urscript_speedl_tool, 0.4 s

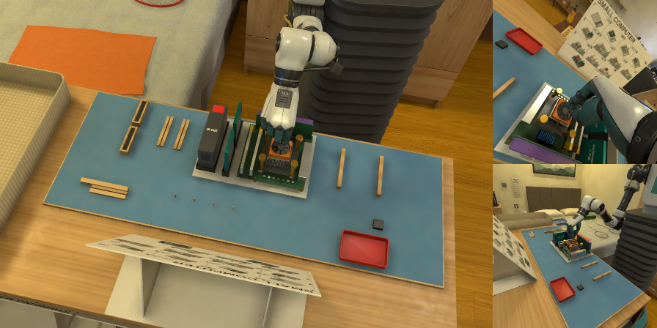R 134 982 731, 0 100 -2, -20 -2 -98, 0, tips 14 42 121, 24 49 125, 5 49 126, -10 41 60, -22 40 54. Base. Camera 1113, 4 83 55, 100 -5 0

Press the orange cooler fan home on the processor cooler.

speedl(in_tool([-0.048, -0.049, -0.046, 0.00, 0.00, 0.00]), a=5)
rq_move(146)
set_thumb([-0.001, -0.076, 0.007])
set_index([0.007, 0.072, 0.009])
set_middle([-0.001, 0.074, 0.008])
set_ring([0.000, 0.001, 0.007])
set_little([0.001, -0.004, 0.007])
set_base([0.000, 0.000, 0.000])
